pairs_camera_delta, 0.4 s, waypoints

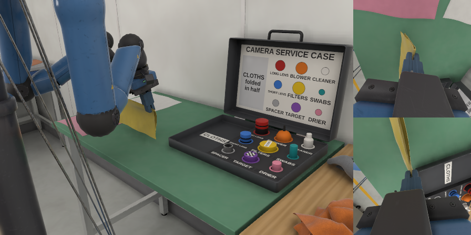R -93 -33 1098, 22 85 47, 76 -46 47, 3. L -216 -83 1247, 22 86 47, 76 -45 47, 3. Base. Camera 498, -6 -93 -36

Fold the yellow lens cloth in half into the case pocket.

R: position x=+24 y=-7 z=+8 rotation rx=+0.8 ry=+9.0 rz=+2.4 grip=-2 | L: position x=+52 y=-15 z=+24 rotation rx=+1.2 ry=+9.3 rz=+2.6 grip=-3 | base forward=+0 left=+0 turn_left=+0.0
